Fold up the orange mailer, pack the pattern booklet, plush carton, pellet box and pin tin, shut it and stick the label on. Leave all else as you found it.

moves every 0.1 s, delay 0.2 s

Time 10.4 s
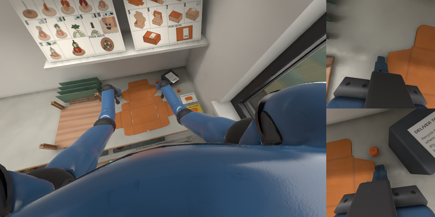C563 R494706413482579559596502527000e535637307 L403707387490591540596499528000e432631290

R493502499 L511501502
R494502499 L511500503
L506496503500500498500
L504490502501500495500
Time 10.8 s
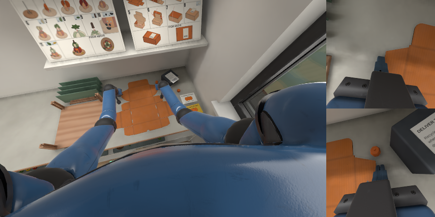C563 R493706413482579559596501527000e533637308 L406707388490591540596499528000e433631291

L505484502502500494500
L508480503502500492500
L512478505503501489500
L517478506503501487500
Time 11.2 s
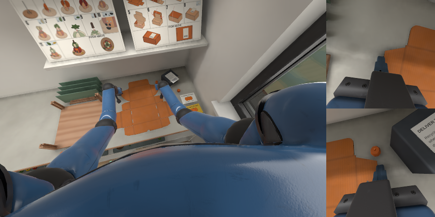C563 R493706413483579559596501527000e534637308 L407701388495591541596493528000e433633289

L522484507504500486500
L526492508504500486500
L529502508504500485500
L529510509504500486500
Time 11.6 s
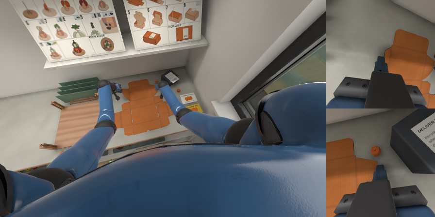C563 R493706413483579559596501527000e533637308 L414692391511588546593474527000e432633288

L526512508503500491500
L524512507
L524515507500500499500
L523518507
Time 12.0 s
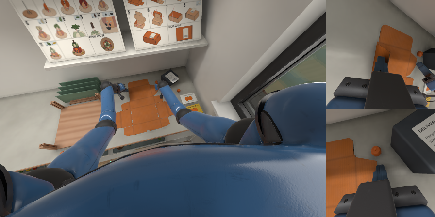C563 R492706413482579559596501527000e533637308 L428697394525583550587458525000e434632290

L517519505
L509518503
R495502499 L504512501
R493501499
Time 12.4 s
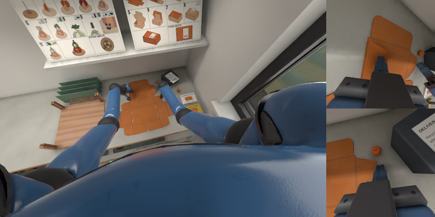C563 R492706412482579559596501527000e533637308 L435704396525583550587458526000e436630293

R493497499499500502500
R493492499498500505500
R492485499498499507500
R489480498498499509500
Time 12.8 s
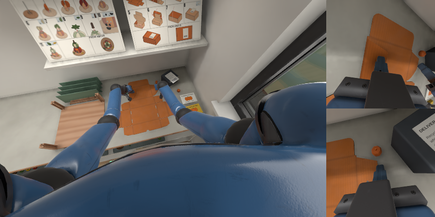C563 R492704412481579559596503526000e533637307 L435704397525583550587458525000e436630294

R485478497497499511500
R480479496496499513500
R475486495496500514500
R472494494496500514500
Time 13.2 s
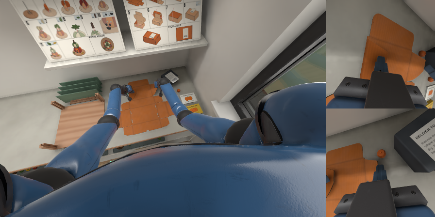C563 R487694411469577555595518527000e535639306 L435704397525583551587458525000e436630294

R470504493495499515500
R469514493495499514500
R471521493497500509500
R475514496
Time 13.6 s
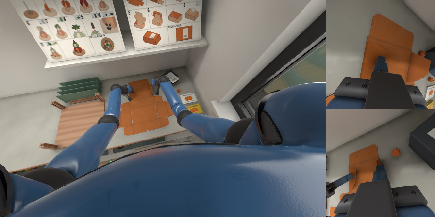C563 R477692409455573551589537525000e534638307 L435704398525582551587458525000e436630295

R476516494
R477518494 L502505499
R482519496 L502493500
R490519498 L502479499
